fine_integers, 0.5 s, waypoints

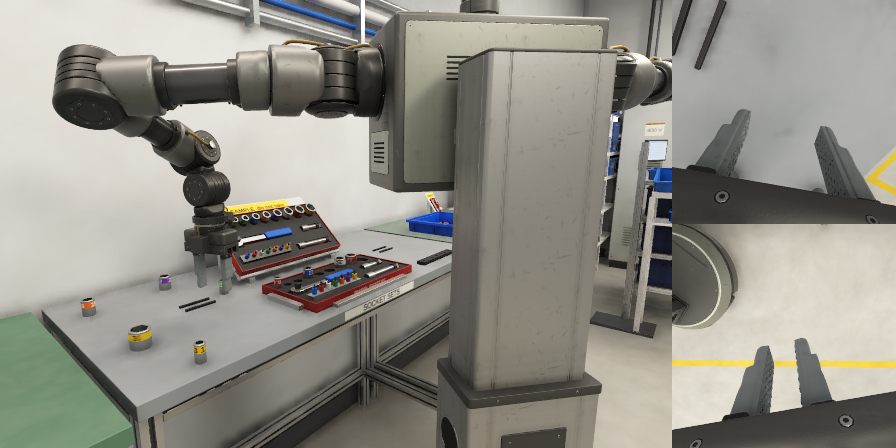R 395 -415 1062, 0 0 -100, 79 -61 0, 21. L 222 504 970, 0 0 -100, -56 -83 0, 59. Base. Camera -654 363 1255, 97 -15 -18, -15 -99 -2
39459,-41540,106232,-28189,-13782,22,2070,22238,50365,96989,-30043,9130,34,5905,0,0,0

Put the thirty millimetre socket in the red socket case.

39497,-41562,106211,-28194,-13785,30,2069,13289,63305,95617,-30425,7648,-28,5905,1,0,1
